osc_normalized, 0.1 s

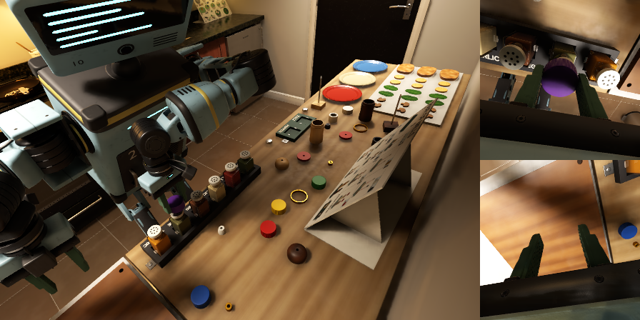R 341 -375 1037, 0 1 -100, 16 99 1, 48. L 319 -111 976, 0 -1 -100, 0 -100 1, 44. Base. Camera 780 -323 1479, -53 56 -64, 77 62 -10

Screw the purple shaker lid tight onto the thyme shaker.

[0.000, 0.000, 0.000, 0.000, 0.000, 0.000, 0.12, -0.002, -0.007, -0.019, 0.000, 0.000, 0.000, 0.37, 0.000, 0.000, 0.000]
